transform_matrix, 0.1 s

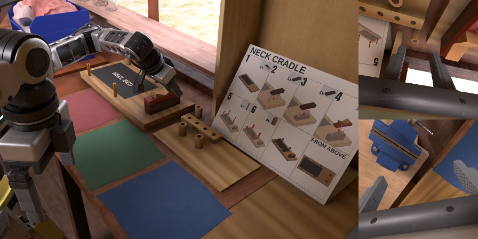R 302 -159 1156, 0 0 -100, 0 100 0, 110. L 439 383 1033, 41 40 -82, -70 71 0, 40. Base. Camera 520 -501 1517, -6 83 -56, 100 8 1
right matrix: -1.000 0.000 0.000 0.302 0.000 1.000 -0.001 -0.159 0.000 -0.001 -1.000 1.156; gripper: 0.110
left matrix: -0.583 -0.705 0.405 0.439 -0.579 0.710 0.402 0.383 -0.571 -0.001 -0.821 1.033; gripper: 0.040
base: 0.000 0.000 0.000

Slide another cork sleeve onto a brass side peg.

right matrix: -1.000 0.000 -0.001 0.302 0.000 1.000 0.000 -0.159 0.001 0.000 -1.000 1.155
left matrix: -0.591 -0.694 0.412 0.461 -0.570 0.720 0.395 0.357 -0.571 -0.001 -0.821 1.018
